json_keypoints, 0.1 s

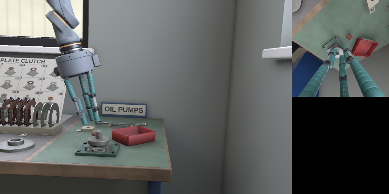R 499 -200 954, 6 -27 -96, 99 11 3, 27. Base. Camera -308 -371 1129, 99 1 -13, 1 -100 4
{"arm": {"points": [492.2, -167.8, 1069.1, 475.6, -202.4, 953.0, 522.6, -197.4, 954.4]}, "base": [0.0, 0.0, 0.000]}

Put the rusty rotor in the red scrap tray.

{"arm": {"points": [497.4, -151.1, 1064.1, 486.0, -203.6, 954.2, 527.2, -180.7, 949.2]}, "base": [0.0, 0.1, 0.000]}
